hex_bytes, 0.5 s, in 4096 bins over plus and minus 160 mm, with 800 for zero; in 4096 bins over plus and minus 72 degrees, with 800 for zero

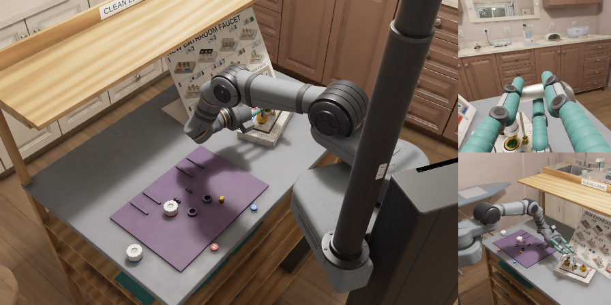R 157 905 1207, 81 1 58, 46 -62 -64, 31. Base. Camera 1072, 0 70 72, 100 0 0

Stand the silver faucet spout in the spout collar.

78B7727FD800800800D9A800800800
